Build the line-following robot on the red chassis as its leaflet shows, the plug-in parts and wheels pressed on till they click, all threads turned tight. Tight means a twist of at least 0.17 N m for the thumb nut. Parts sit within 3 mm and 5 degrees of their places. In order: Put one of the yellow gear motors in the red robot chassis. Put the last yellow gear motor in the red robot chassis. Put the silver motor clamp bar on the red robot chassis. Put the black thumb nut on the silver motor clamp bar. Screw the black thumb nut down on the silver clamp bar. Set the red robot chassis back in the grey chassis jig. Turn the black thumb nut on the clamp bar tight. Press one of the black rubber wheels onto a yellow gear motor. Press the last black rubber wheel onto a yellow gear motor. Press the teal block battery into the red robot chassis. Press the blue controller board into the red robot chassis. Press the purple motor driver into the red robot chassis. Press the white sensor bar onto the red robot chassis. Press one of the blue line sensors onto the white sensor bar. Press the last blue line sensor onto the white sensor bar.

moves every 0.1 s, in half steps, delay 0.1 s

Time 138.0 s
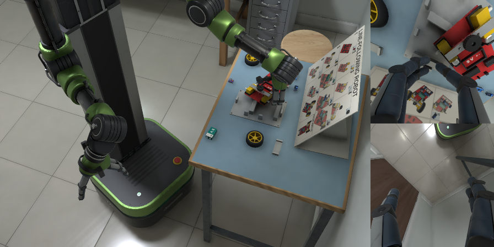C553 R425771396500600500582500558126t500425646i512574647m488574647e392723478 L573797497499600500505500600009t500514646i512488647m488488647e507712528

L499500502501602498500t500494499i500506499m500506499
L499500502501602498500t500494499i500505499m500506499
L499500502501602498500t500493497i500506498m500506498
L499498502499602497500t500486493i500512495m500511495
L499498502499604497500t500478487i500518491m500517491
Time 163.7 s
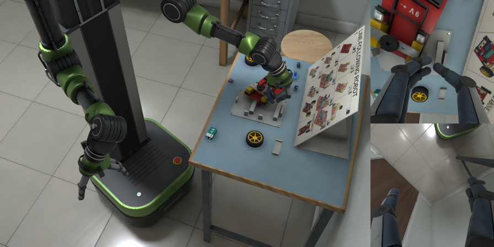C553 R425771396500600500582500558126t500425646i512574647m488574647e392723478 L573797496500600500593500464009t500514644i512488647m488488647e484722547

L497498501500432500500t500504500m500495499
L499498502500406500500
L501498503500386500500t500499500i500500499
L502496501501376498500
L502496501501372498500m500501500
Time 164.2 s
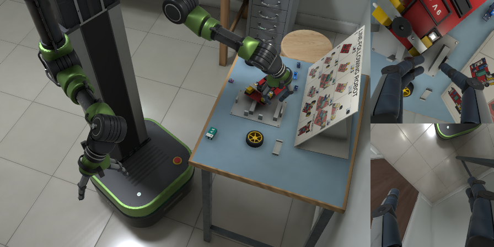C553 R425771396500600500582500558126t500425646i512574647m488574647e392723478 L572797497499600499599501512030t500524645i512477647m488477647e487722544

L500496500501370498500
L499496502500368500500t500499500i500501500
L499496502502368501500
L499496502502368501500
L498496504501374503500
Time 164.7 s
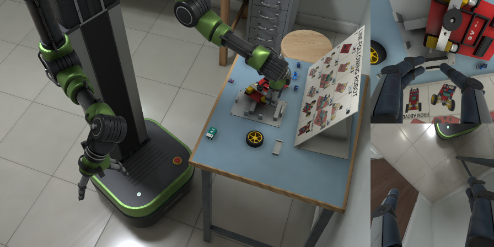C553 R425771396500600500582500558126t500425646i512574647m488574647e392723478 L573797497501600498550501587028t500523645i512478646m488478647e498717534

L496496503501390503500
L496496503501414503500
L497498501501446503500
hold
L497498501
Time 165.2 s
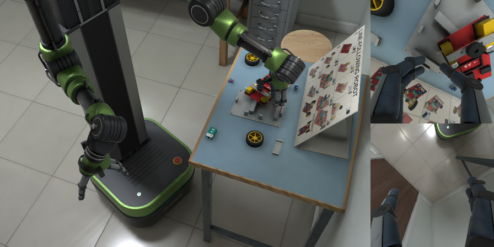C553 R425771396500600500582500558126t500425646i512574647m488574647e392723478 L573797497501600500479501598027t500523645i512479646m488478647e510711527

hold
hold
L499498502500504500500t500499500i500501500m500502500
L499498502500510500500t500495500i500504500m500505500
L499500502500528500500i500504500m500505500
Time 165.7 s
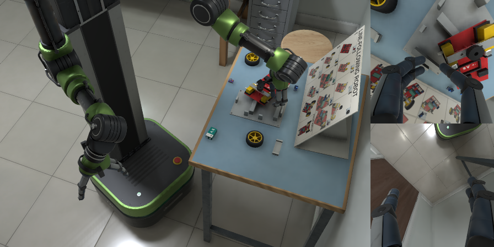C553 R425771396500600500582500558126t500425646i512574647m488574647e392723478 L573797497500600500476500597026t500522645i512479646m488479647e511710527

L499500502500548500500t500496500i500505500m500505500
L497500501500572500500t500495500i500505500m500505500
L497498501501588498500i500505500m500505500
L499498502499598497500t500495500i500505500m500505500
L499498502501602498500t500495500i500505500m500505500
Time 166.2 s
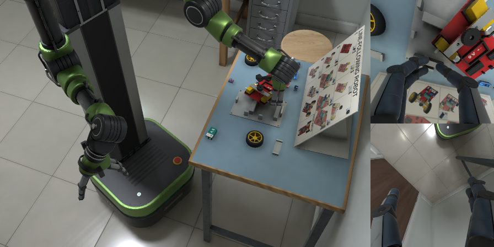C553 R425771396500600500582500558126t500425646i512574647m488574647e392723478 L573797497500600500519501598012t500515645i512486646m488486647e505714529

L499500502501602498500t500495500i500505500m500505500
L499500502501602498500t500495500i500505500m500505500
L499500502499602497500t500495500i500505500m500506500
L499498502499604497500t500497500i500502500m500502500
L499498502498604499500t500492496i500507497m500507497
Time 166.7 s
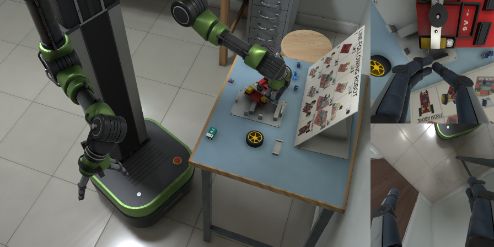C553 R425771396500600500582500558126t500425646i512574647m488574647e392723478 L573797497500600500580501559000t500507645i512493647m488494647e494719537

L499498502500604500500t500481489i500516492m500516492
L499498502499602497500t500472481i500524487m500524486
L499500502499600497500t500478486i500518490m500519489
L500498500499588497500t500486492i500512494m500513493
L502498501499574497500t500494497i500505497m500506497
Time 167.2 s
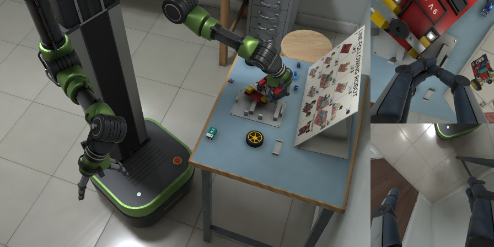C553 R425771396500600500582500558126t500425646i512574647m488574647e392723478 L572797496499600500599501489000t500499641i512500644m488500644e486722545

L502498501499548497500t500500499i500501500m500501500
Lt500506502i500496501m500497501
Li500496501m500497501
hold
Li500497501
